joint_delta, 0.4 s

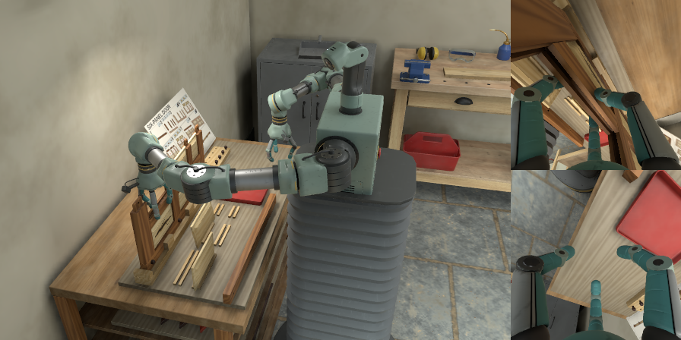R joints 69 77 -83 134 108 -100 88, 325 -351 976, 0 0 -100, 100 1 0, 72, tips 0 -44 147, 38 22 146, -38 22 147. L joints 84 20 -81 59 -136 114 0, 634 169 1032, -1 0 -100, 100 0 -1, 58, tips 0 6 144, 44 -30 147, -43 -30 147. Torso joints 464. Base. Camera -71 1362 2012, 24 -81 -53, -96 -27 -3

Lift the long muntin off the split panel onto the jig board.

R500500500500500500500499t500500501i500500500m500499500 L593496472486528573457485t500492496i499506500m501505500 B500500500
